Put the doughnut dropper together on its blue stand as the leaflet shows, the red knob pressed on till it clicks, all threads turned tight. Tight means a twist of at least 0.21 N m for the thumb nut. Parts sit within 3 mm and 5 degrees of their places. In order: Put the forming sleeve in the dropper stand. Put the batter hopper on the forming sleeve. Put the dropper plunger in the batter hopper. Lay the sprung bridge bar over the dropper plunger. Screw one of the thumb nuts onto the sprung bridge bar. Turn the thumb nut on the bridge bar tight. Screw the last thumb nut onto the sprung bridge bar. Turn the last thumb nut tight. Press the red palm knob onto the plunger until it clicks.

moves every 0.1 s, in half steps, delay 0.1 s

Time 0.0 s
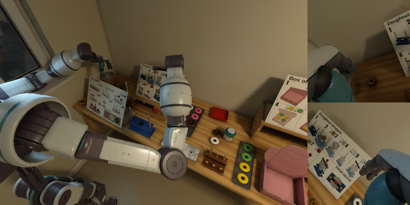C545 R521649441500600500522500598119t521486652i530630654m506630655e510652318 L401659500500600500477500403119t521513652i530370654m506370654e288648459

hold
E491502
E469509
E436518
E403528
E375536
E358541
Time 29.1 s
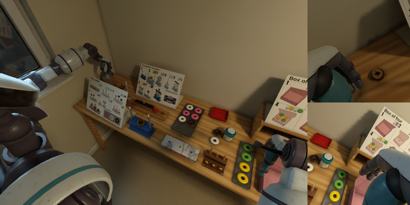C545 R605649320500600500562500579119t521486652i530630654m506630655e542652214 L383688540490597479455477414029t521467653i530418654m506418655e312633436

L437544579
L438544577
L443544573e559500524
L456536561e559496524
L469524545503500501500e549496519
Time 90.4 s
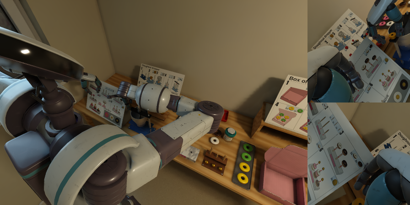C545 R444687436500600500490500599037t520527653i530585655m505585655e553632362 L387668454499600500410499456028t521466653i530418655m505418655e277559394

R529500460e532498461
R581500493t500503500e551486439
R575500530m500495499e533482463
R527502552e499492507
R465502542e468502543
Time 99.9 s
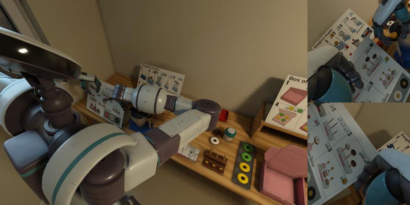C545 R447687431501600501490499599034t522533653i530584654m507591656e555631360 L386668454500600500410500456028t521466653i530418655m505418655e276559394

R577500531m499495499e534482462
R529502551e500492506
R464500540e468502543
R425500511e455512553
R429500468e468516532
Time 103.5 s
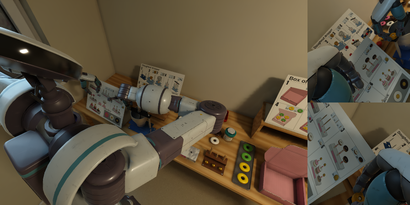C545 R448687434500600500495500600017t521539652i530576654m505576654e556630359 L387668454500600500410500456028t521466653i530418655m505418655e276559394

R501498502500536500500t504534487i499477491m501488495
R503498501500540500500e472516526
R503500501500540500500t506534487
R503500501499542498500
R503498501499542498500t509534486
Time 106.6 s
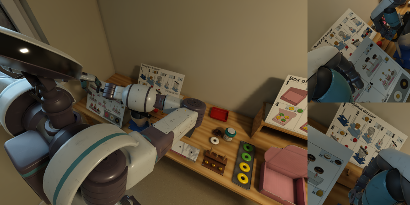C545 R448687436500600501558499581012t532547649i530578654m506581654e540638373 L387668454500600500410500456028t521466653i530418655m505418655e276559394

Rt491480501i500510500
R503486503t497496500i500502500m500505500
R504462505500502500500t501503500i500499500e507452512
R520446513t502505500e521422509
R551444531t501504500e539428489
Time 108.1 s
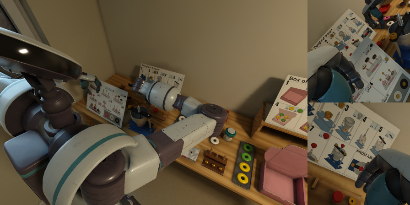C545 R492700455500600499565501576045t521526653i529591655m506591654e558635354 L387668454500600500410500456028t521466653i530418655m505418655e276559394

R568588518502504499500e504534473
R559594513502504499500e499538477
R544586508502504499500e496536484
R522574502e492532490
R509546501
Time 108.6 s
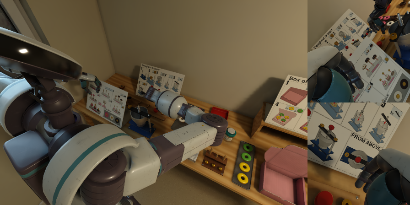C545 R507722459500600499568501573045t521526653i529591655m506591654e558644349 L387668454500600500410500456028t521466653i530418655m505418655e276559394

R500522500
hold
hold
R500500500
hold
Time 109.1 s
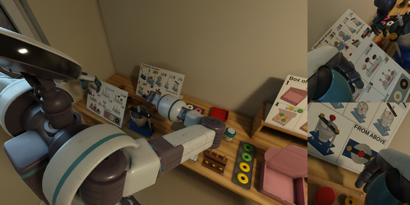C545 R507726459500600500568500573045t521526653i529591655m506591654e557645349 L387668454500600500410500456028t521466653i530418655m505418655e276559394

R500502500
R496516500
R494532500
R494542500 L500500500
R498536501
R500522500
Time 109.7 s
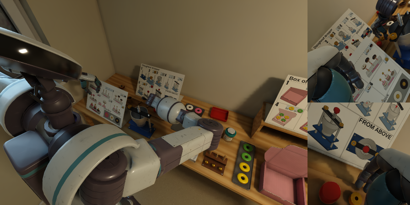C545 R506734459500600500568500573045t521526653i529591655m506591654e555650349 L387668454500600500410500456028t521466653i530418655m505418655e276559394

hold
R500500500
hold
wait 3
R498500501
Re502494506
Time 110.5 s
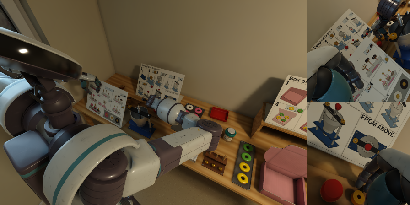C545 R506735459500600500568500573045t521526653i529591655m506591654e554650349 L387668454500600500410500456028t521466653i530418655m505418655e276559394

hold
hold
hold
hold
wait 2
Rt500502500i500495499m500497500
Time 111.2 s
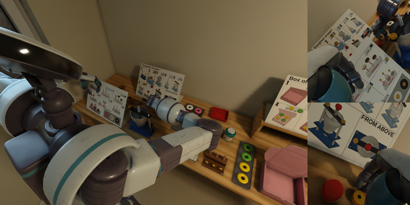C545 R506735459500600500568500573045t521526653i529591655m506591654e555649350 L387668454500600500410500456028t521466653i530418655m505418655e276559394

Rt500503500i500493499m500496500
Ri500494500m500496501
Rt500503500i500496500m500496500
Rt500503500i500496500m500495500
Ri500495500m500495500
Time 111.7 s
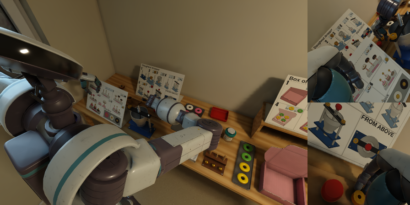C545 R506735459500600500568500573034t522529653i529583654m506585654e555649350 L387668454500600500410500456028t521466653i530418655m505418655e276559394

Rt500503500i500495500m500495500
Rt500503500i500495500m500495500
Rt500503500i500495500m500495500
Rt500503500i500495500m500495500
Rt500504500i500495500m500495500
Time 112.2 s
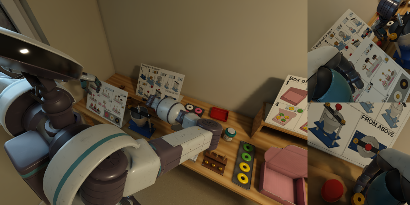C545 R506735459500600500568500573022t522533653i529576655m506576655e555649350 L387668454500600500410500456028t521466653i530418655m505418655e276559394

Rt500499500i501500500m500495500
Rt500501500i500498500m500499500
Rt500506499i500495499m500499499
Rt500510498i500494498
Rm500498499
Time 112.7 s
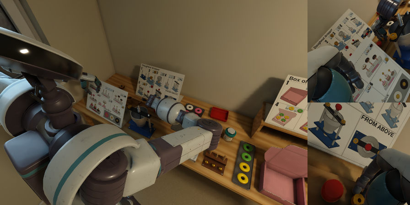C545 R506735459500600500568500573020t521534653i530574655m505575655e555649350 L387668454500600500410500456028t521466653i530418655m505418655e276559394

R500486500t501510498i500494498m500496499
R500464500
R499436496
R495412493i499493498e520456501
R492400486498496501500t501510498m501496498e524444497
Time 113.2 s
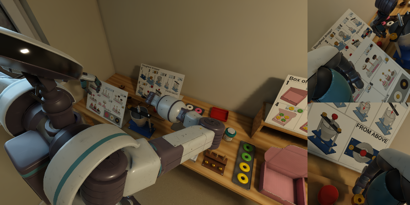C545 R505723458500600500568500573019t521535653i530573655m505575655e558644349 L387668454500600500410500456028t521466653i530418655m505418655e276559394

R487396479498488501500t501512498i499492498m501495498e530442488
R481402469498480501500t502513497e533444480
R478404461498474501500e535444475
R476406456500472500500i500492497e535444469
R473410448498472501500t501512497e531448466
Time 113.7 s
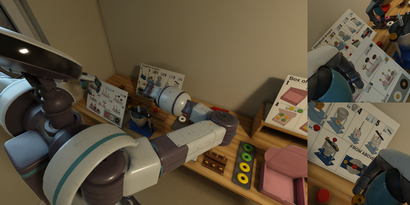C545 R500694448501600501552499586018t522535653i530573655m506575655e566629344 L387668454500600500410500456028t521466653i530418655m505418655e276559394

R467420440498472501500e529454465
R461430431498472501500e528458463
R458444422498472501500e525466460
R455454417498474501500e522472459
R454470413498474501500e520482458
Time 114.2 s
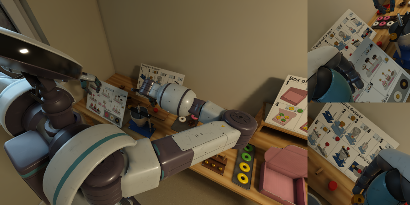C545 R490678429501600501530499596018t522535653i530573655m506575655e573620333 L387668454500600500410500456028t521466653i530418655m505418655e276559394

R451490410496474501500e517494461
R458506424496480501500e511504470
R473518448e505512481
R487520473e501514491
Re499508498
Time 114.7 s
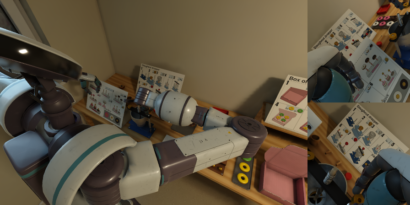C545 R482680414501600500519500598018t522535653i530573655m506574655e576621327 L387668454500600500410500456028t521466653i530418655m505418655e276559394

R497504499
hold
hold
R498504505
R497508510
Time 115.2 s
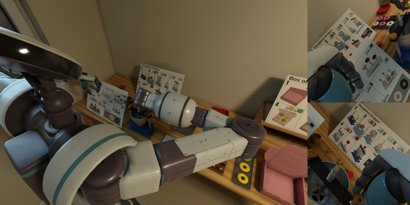C545 R482681414500600499519501598018t522535653i530573655m506574655e575621327 L387668454500600500410500456028t521466653i530418655m505418655e276559394

hold
R499502503
hold
hold
hold
R500500500499500498500
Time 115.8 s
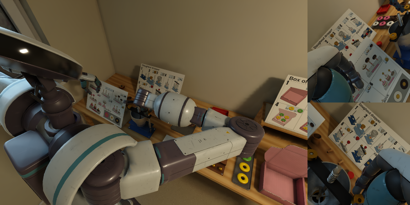C545 R482682415500600499519501598018t522535653i530573655m506574655e575622328 L387668454500600500410500456028t521466653i530418655m505418655e276559394

R500500500499500496500
R499502503497500497500
R499504503497500497500
R500506500
R500508500
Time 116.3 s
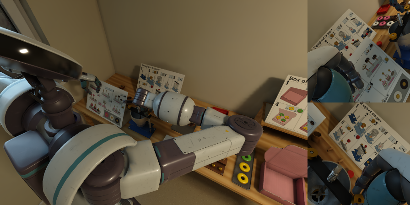C545 R482683416503600497519502598018t522535653i530573655m506574655e574622330 L387668454500600500410500456028t521466653i530418655m505418655e276559394

R500510500
R500510500
R500512500
R500512500
R499508498
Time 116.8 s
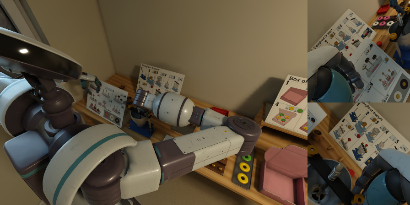C545 R482685416503600497519502598018t522535653i530573655m506575655e574624330 L387668454500600500410500456028t521466653i530418655m505418655e276559394

R499502498
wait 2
Rt501506499i500496499m500497499
R499500498500498500500t500499500i500499500m500499500
Ri500501500m500501500
hold
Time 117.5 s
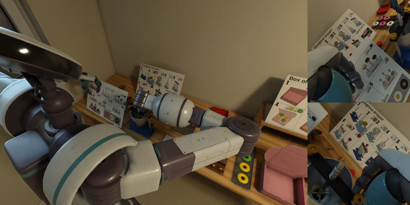C545 R482686416503600498518502598022t522533653i530575655m506576655e574624330 L387668454500600500410500456028t521466653i530418655m505418655e276559394

Rt500499500i500501500m500501500
R504502500i500501500m500501500e503492497
R527504508501500504500t500495500i500505500m500505500e511492474
R539504517504502505500t500495500i500511499m500509499e515498462
R499504520504502505500i500509499m500507499e497510503
R446500515i500504500e478516552
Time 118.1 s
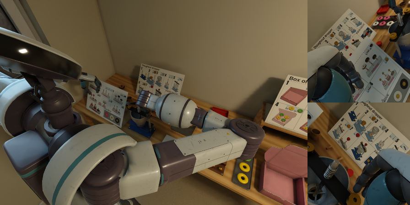C545 R486687418501600499519501598036t521526654i530583654m506583655e575623326 L387668454500600500410500456028t521466653i530418655m505418655e276559394

R428500488e477520550
R452500461t503506499e491514515
R518500454t501503500m500499500e518496454
R575500467t500503500e534482413
R580500506e523480439
